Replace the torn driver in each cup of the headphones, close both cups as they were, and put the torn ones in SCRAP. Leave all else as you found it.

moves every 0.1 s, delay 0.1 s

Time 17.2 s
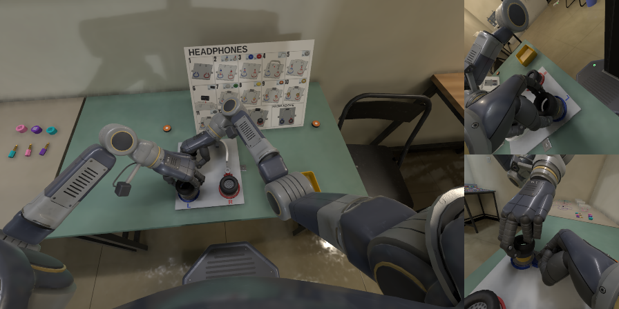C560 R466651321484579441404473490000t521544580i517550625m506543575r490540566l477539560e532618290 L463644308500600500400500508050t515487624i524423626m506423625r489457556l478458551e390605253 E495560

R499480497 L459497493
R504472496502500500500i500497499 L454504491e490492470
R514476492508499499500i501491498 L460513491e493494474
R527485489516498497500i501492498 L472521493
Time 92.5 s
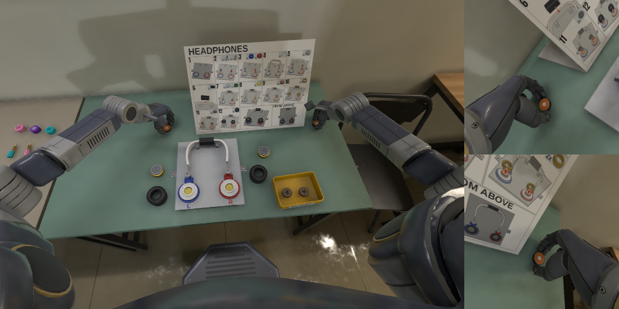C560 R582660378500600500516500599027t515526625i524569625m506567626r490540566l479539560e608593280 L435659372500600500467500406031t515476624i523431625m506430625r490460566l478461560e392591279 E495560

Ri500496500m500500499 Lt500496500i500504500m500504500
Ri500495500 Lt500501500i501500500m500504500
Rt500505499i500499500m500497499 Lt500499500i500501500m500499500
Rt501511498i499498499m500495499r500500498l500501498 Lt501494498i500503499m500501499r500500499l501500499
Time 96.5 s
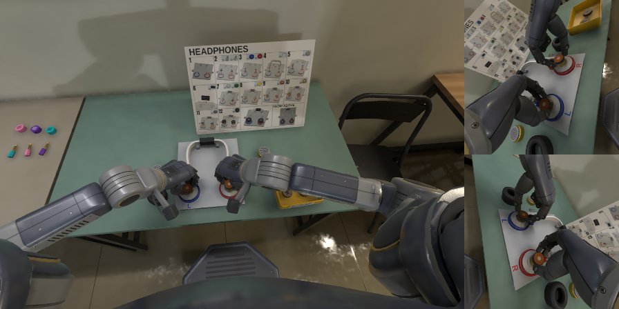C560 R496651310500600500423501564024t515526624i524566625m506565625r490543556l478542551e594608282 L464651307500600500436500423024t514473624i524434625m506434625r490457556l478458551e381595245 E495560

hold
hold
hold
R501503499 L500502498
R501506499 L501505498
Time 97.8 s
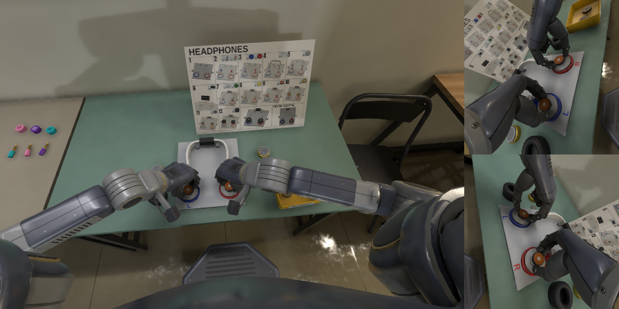C560 R497654311500600500423500564032t515522625i524570625m506569625r490543556l478542551e594608281 L464653307500600500436500423032t514477624i524430625m506431625r490457556l478458551e382596244 E495560

Rt500496500i500505500r500497504l500499503 Lt501505500r500501503l500501503
Rr500500505l501498506 Lt501503500r500502506l501502506
Rr500499503l501500503 Lr500500504l500501504
Ri500501500r500500502l500500503 Lr500500504
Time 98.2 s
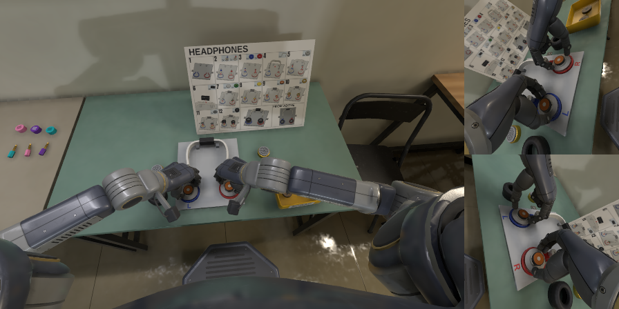C560 R497654311500600500423500564041t515518625i524575625m506575625r490541561l479540556e594608281 L464653307500600500436500423042t515482624i524425625m506425625r490459562l478460556e382596244 E495560

Rr500500502l500500502 Lr500500502l500500502
Rr500501503 Lm501500500r500500502
Rr500500502 Lr500500502l501500502
Rr500500502l500500501
R501498499 L500498499r500501501
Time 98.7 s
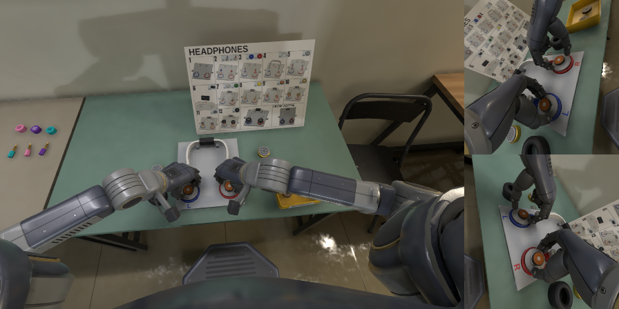C560 R497654311500600500423500564042t515518625i524575625m506575625r490541564l478540558e594608281 L464653307500600500436500423042t515482624i524425625m507425625r490459565l479460559e382596244 E495560

R501489499r500499501 L500490499r500501501
R501480500501498500500t500496500i500504500m500504500r500499501l501499501 L498481501t500504500i500496500m500495500
R506479506500490500500t500495500i500505500m500505500 L486479509500498500500t500505500i500495500
R513482513500481500500 L472482518500495500500
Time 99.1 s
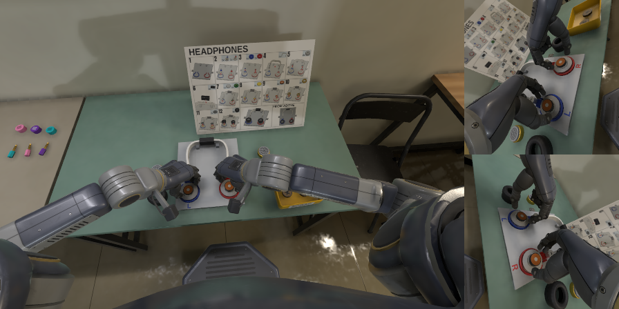C560 R497648311500600500421500561046t515516625i524578625m506578625r490540566l479539560e596604284 L463648308500600500437500423046t515484624i524423625m507422625r490460566l479460559e380592245 E495560

R517489518500474500500 L463490523500494500500
R519496521500470500500 L461497525500494500500
R520499522499470500500e512456519 L462501525500494500500
R520500522499470501500 L466501522500495500500
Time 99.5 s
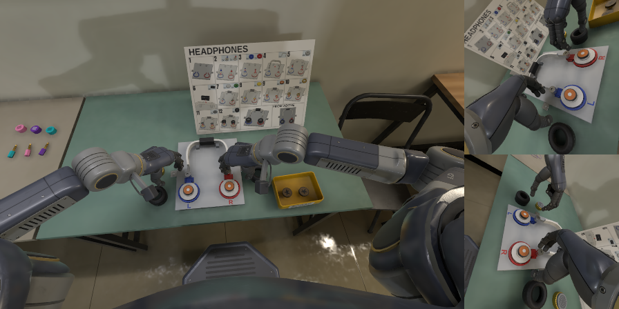C560 R505645320501600500403501526051t515514625i524580625m506580625r490540566l479539560e604583294 L447645318500600500444499417051t515487624i524420625m507420625r490460566l479460559e375582244 E495560

R520500521500469501500 L469502519501495500500
R522500523500466501500 L477506514
R523500525500462500500 L487511508500498500500
R524500527500460500500 L495509503
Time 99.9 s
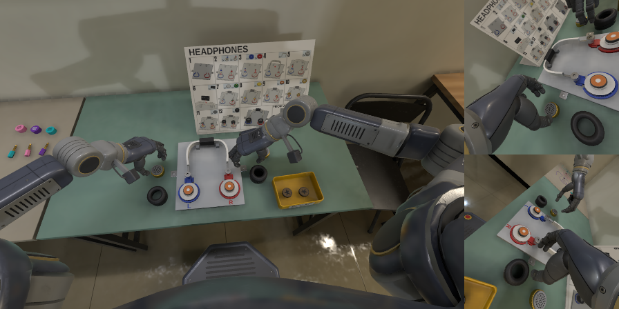C560 R514645330501600500403501478052t515514625i524580625m506580625r490540566l479539560e601582299 L435647326500600500449500414051t515487624i524420625m507420625r490460566l479460559e374580243 E495560

R525500527500459501500e471493530 L499504500
R523501525500462501500e470489529
R520502522500467500500
R515506515500477499500
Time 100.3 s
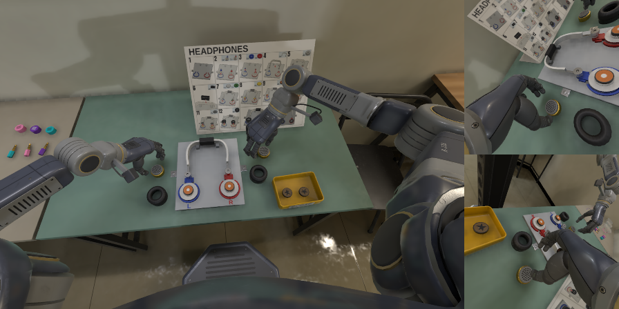C560 R524645342499600500431499428052t515514625i524580625m506580625r490540566l479539560e589578310 L435649326500600500449500414051t515487624i524420625m507420625r490460566l479460559e375580243 E495560

R508511507500488499500
R504509502
R502504500501499500500
hold
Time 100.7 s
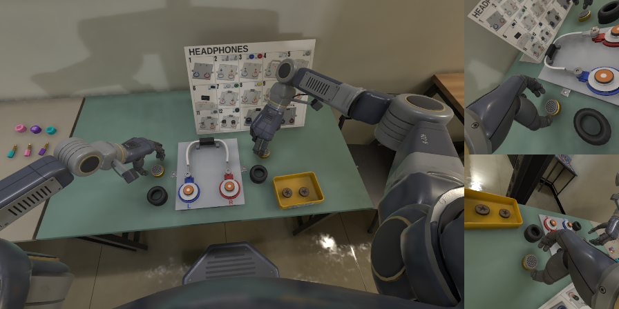C560 R527648345500600500443500418052t515514625i524580625m506580625r490540566l479539560e585579312 L435649326500600500449500414051t515487624i524420625m507420625r490460566l479460559e375580243 E495560

hold
R501507499 L501507499
R501514499 L501514499
R501518499 L501517499
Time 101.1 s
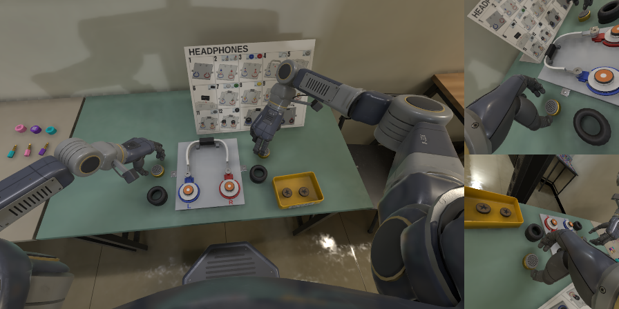C560 R527651345500600500443500418052t515514625i524580625m506580625r490540566l479539560e584581312 L435651326500600500449500414051t515487624i524420625m507420625r490460566l479460559e375582243 E495560

R501517499 L500517500
R501515499e493504502 L500516499e503506503
R501512499 L501513499e502505503
R501507499 L501507499e501503502
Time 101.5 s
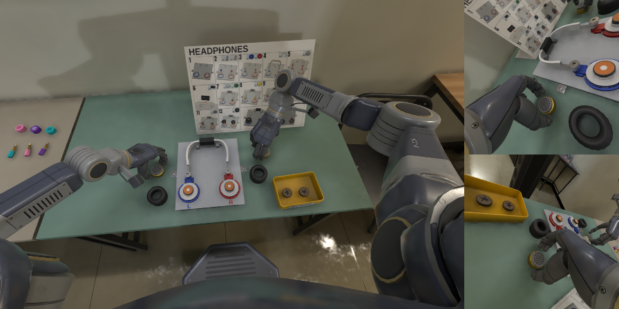C560 R528658345500600500443500418052t515514625i524580625m506580625r490540566l479539560e582583312 L435658326500600500449500414051t515487624i524420625m507420625r490460566l479460559e377585243 E495560

hold
hold
Rt500506500i500496500m500496500 Lt500494500i500504500m500504500
Ri500495500m500495500 Li500505500m500505500
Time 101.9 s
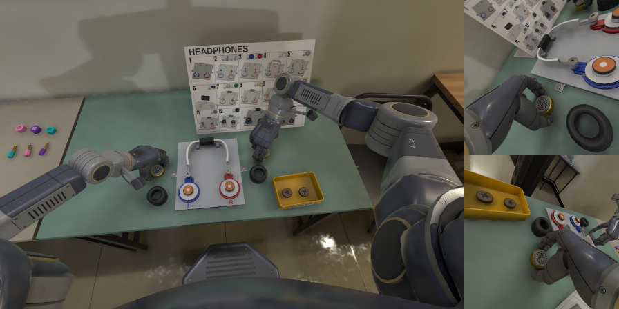C560 R528659345500600500443500418050t515515625i524579625m506579625r490540566l479539560e582583312 L435659326500600500449500414049t515485624i524421625m507421625r490460566l479460559e377585243 E495560

R500500499t500506500i500495500m500495500 Lt500494500i500505500m500505500
Rt500505500i500495500m500495500 Lt500496500i500505500m500505500
Rt500504500i500495500m500495500 Lt500496500i500505500m500505500
Rt500499500i500495500m501500500 Lt500501500i500505500m500501500
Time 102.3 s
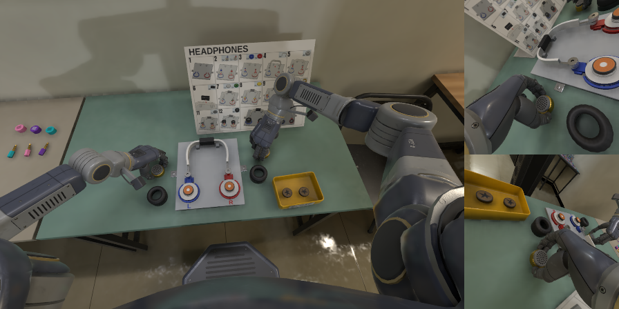C560 R528659345500600500443500418038t515520625i524573625m506574626r490540566l479539560e582584312 L435659326500600500449500414039t515481625i524427625m507427626r490460566l479460559e377586243 E495560

Rt500504499i500499500m500498499 Lt500496499i500501499m500501499
Rt501512497i499497499m500496498r500500498l500501498 Lt501488498i499503499m499504498r500500497l500500498
Rt502518496i499495499m500493498r500500497l501500497 Lt502481496i499506499m499507498
Rt501515497i499493499r500500497l501500497 Li499507499m500508498r500500497l501500497
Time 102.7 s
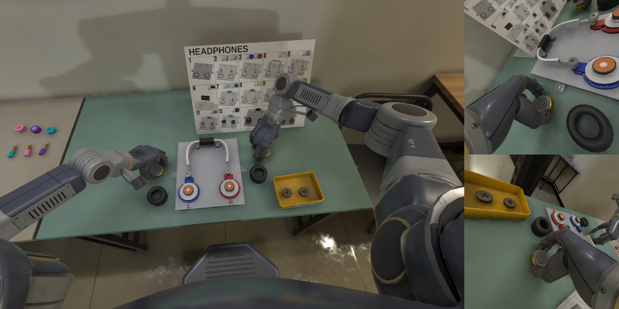C560 R528659345500600500443500418036t515522624i524573625m506574625r490540564l479539558e582584312 L435659326500600500449500414036t515479624i524427625m506427625r490460564l479460558e377586243 E495560

Ri499492498m500492498r500500497l501500497 Li499509499m500509498r500500497
Rt501515497m500491498r500500497 Lt501484497i499510498r500500497l501499498
Rr500500497l500500498 Lr500500497l500500498
Rt501516497r500500497l500500498 Lr500500497l500500498
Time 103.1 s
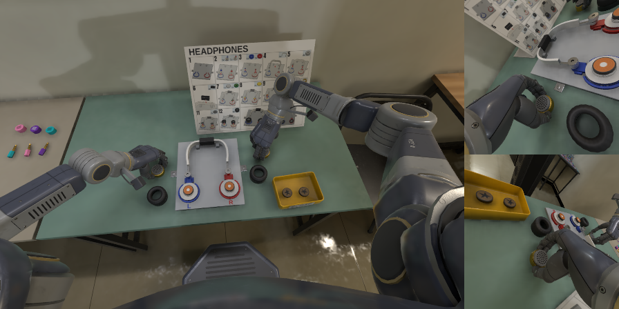C560 R528659345500600500443500418036t515522624i524572625m506573625r491540561l479539555e582584312 L435659326500600500449500414036t515479624i524428625m506428625r490460561l479460555e377585243 E495560

Rl500500498
R500497499t501517496r500501497l500501498 L500498499i499508498r500499497l500499498
R500490499i499492499l500501498 L500489499
R501482499 L501479499
